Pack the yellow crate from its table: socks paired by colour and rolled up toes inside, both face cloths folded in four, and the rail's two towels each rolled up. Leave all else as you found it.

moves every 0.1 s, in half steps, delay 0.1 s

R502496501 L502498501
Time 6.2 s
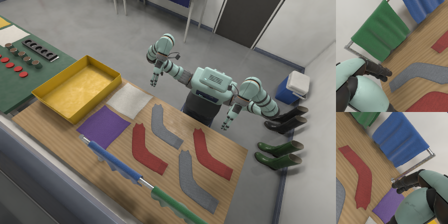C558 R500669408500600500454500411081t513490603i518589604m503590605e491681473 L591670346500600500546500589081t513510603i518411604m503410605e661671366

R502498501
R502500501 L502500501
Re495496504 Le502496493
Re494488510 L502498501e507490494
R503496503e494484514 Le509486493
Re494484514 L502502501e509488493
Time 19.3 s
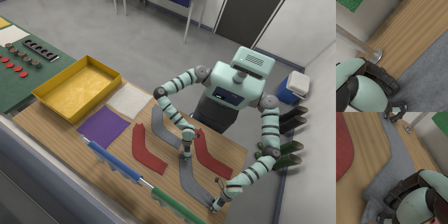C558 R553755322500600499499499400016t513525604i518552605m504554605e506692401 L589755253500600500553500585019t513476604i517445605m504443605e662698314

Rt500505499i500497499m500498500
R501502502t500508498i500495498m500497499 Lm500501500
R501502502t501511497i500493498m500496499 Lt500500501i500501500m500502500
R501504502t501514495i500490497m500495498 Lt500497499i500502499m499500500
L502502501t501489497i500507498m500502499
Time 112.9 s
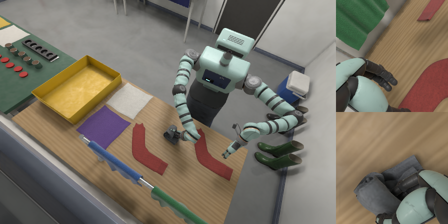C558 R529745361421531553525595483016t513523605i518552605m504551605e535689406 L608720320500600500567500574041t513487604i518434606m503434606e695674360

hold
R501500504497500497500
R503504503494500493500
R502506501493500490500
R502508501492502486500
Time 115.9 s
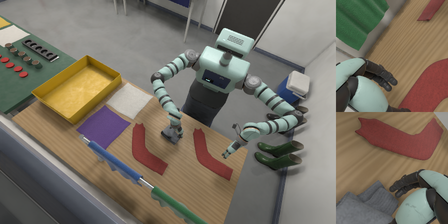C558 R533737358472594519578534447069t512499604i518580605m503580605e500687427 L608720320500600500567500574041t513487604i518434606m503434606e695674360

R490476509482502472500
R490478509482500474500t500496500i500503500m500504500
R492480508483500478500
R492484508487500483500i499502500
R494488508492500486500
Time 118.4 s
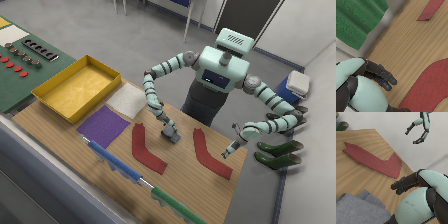C558 R525736363520597487581476447081t513492604i517585605m503587605e488706451 L608720320500600500567500574041t513487604i518434606m503434606e695674360

R495520505493498490500
R501520504
R502522501
R501522502
R501522502
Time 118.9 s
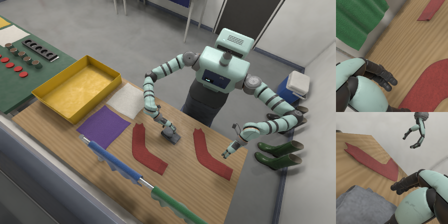C558 R524742363527595483580468450081t513491604i517584606m503587605e489712453 L608720320500600500567500574041t513487604i518434606m503434606e695674360

R501524502e505508496
R501522502
R501518502
R502516501
R501512502t500503501i501501500m500498500
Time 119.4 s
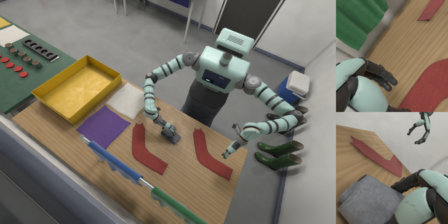C558 R524749363527595483580468450081t513491604i517584606m503587605e490714453 L608720320500600500567500574041t513487604i518434606m503434606e695674360

R499506504497502497500t500505501i501500500
R499500504496502495500t500502500i500501499
R501496502496500493500t500503500i500498499m500496500
R501498502496500493500t500507501i500497500
R501498502496500493500t500521501i500489502m500492500
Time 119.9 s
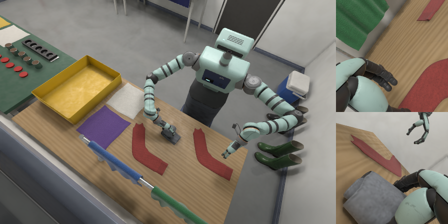C558 R524751363530593481579464450077t513495604i518584605m503585605e490716454 L608720320500600500567500574041t513487604i518434606m503434606e695674360

R501498502494500493500t501532499i499481502m501488500
R501498502494500493500t501531497i499480501m501488500
R499498504496500493500t501524494i500482498m500488499
R499498504496500495500t501518493i500482495m500483498
R501498502496500495500t501510495i500486495m500484498
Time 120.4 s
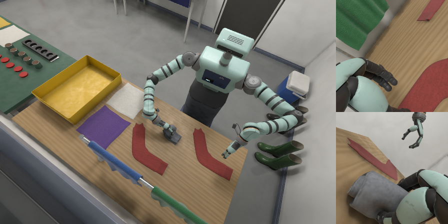C558 R524751364537590477576456452021t514531602i517560606m504568605e492720455 L608720320500600500567500574041t513487604i518434606m503434606e695674360

R501498502496500493500t500500499i500494498m500492500
R501498502496500493500t499492502i500500499m500499501
R501498502494500493500t499481503i500510500m500509501
R501498502494500493500t499488503i500504501m500503501
R499498504496500493500t500486501i500508501m500506500
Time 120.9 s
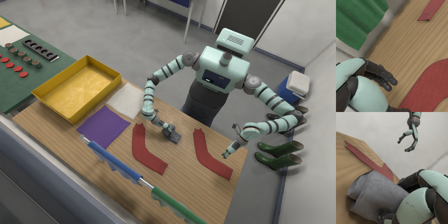C558 R524751363542587473573450453024t513524603i517560605m504560605e493722456 L608720320500600500567500574041t513487604i518434606m503434606e695674360

R499498504496500493500t500496500i500501500m499500500
R501498502496500493500t500499500i501500500m499500500
R501498502496500495500t500505500i500496500m500497500
R501498502495500495500t500507500i500497500m501499500
R501498502495500495500t501516497i500491498m501496499
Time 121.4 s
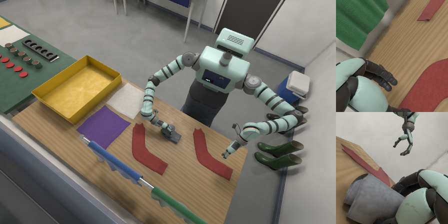C558 R524751363548582470570443456035t513515605i518563605m503563605e494725457 L608720320500600500567500574041t513487604i518434606m503434606e695674360

R501496502500500500500t502524494i500486497m500492498e510508493
R502494501504500505500t501517495i500489497e506502492
R502492501507500509500t500507498i500495499e498492492
R502492501510500514500t500501500i500497500m500498500
R502490501512500520500t500498501i500499500m500499501
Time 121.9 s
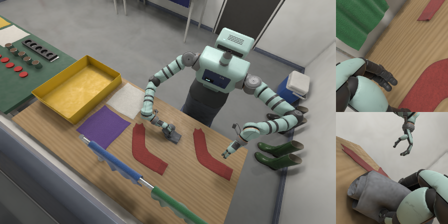C558 R524751363545585472572447454014t513529602i518556604m503557604e494724456 L608720320500600500567500574041t513487604i518434606m503434606e695674360

R504488501513500523500t500498501
R506488500518500526500i500499500
R508486498518500528500t500499500
R508484498518500528500
R508484500519500530500t500499500i499500500
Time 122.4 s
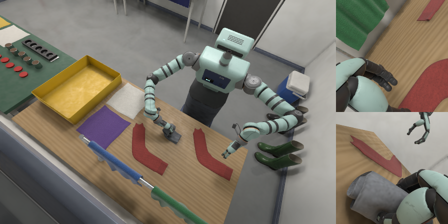C558 R524749363523596485581473448019t513525604i518556605m503557605e490713451 L608720320500600500567500574041t513487604i518434606m503434606e695674360

R510486499519500530500
R512486497519500530500
R512486497521500529500
R512486497521500529500
R512488497519500530500i501500500
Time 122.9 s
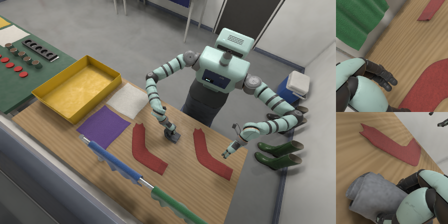C558 R526746363495600504584507446020t513524604i517557605m503556605e492702441 L608720320500600500567500574041t513487604i518434606m503434606e695674360

R512492499519500530500
R512494499519500530500t499500500
R513494496519498530500
R512496497519498530500m500501500
R512496497519500530500
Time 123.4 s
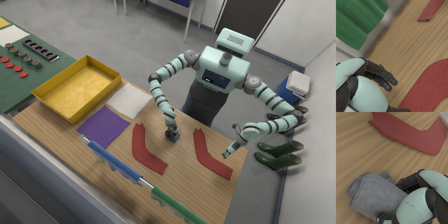C558 R528745362467592521578540451021t513523604i518557605m503556605e499693429 L608720320500600500567500574041t513487604i518434606m503434606e695674360

R512498497519500530500
R512498499519500530500
R514498498519500530500
R513498496519500530500
R512500497519500530500
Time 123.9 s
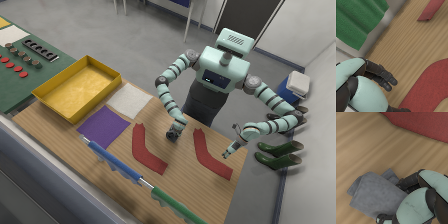C558 R530745361445576535564565460022t512523604i518557605m503557605e509688419 L608720320500600500567500574041t513487604i518434606m503434606e695674360

R512500499519500532500
R514500498519500532500
R514500498519500530500
R512500499516498527500
R510500499515498525500
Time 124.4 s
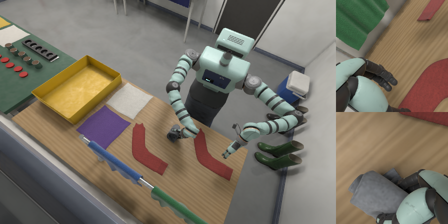C558 R534745360425546548539589476022t512523604i518557605m503557605e530687408 L608720320500600500567500574041t513487604i518434606m503434606e695674360

R508500500512500520500
R506498500508500514500
hold
R500498506501498504500
hold
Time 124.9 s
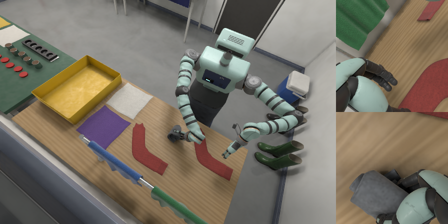C558 R535745359420531551526595483022t512523604i518557605m503557605e540690405 L608720320500600500567500574041t513487604i518434606m503434606e695674360

R499496504
hold
hold
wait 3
R501500504496500495500
R505502503495500491500
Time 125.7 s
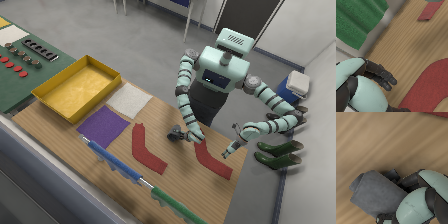C558 R535745359419531550526595483022t512523604i518557605m503557605e539690405 L608720320500600500567500574041t513487604i518434606m503434606e695674360

R504506501493500490500
R506508500492500486500
R507504502491502484500
R503502503489502484500
R501500502490500486500t500499500i500501500m500501500
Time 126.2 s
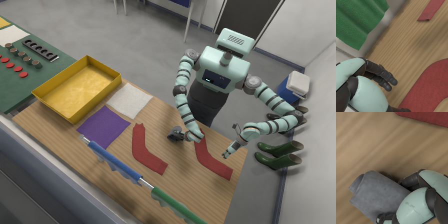C558 R537748358424544548537590477022t512523604i518557605m503557605e533689407 L608720320500600500567500574041t513487604i518434606m503434606e695674360

R501496502492500488500t500497500i500502500m500502500
R501494504492500488500t500493500i500506500m500506500
R499494504492500488500t500496500i500503500m500503500
R499494504492500488500t500494500i500505500m500505500
R497492505493500490500t500497500i500502500m500502500
